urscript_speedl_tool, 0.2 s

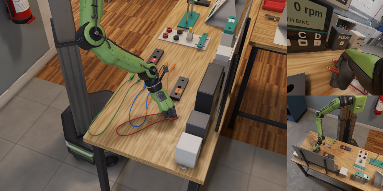R 117 1039 926, 21 97 11, 44 1 -90, 10, tips 18 29 106, 18 64 107, 6 44 74, -10 40 66. Base. Camera 1042, 0 71 71, 100 0 0

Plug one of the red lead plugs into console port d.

speedl(in_tool([0.010, 0.005, -0.022, -0.04, 0.02, -0.01]), a=5)
rq_move(227)
set_thumb([0.000, 0.000, 0.000])
set_index([-0.001, 0.006, 0.009])
set_middle([0.000, 0.000, 0.000])
set_ring([0.000, 0.000, 0.000])
set_base([0.000, 0.000, 0.00])
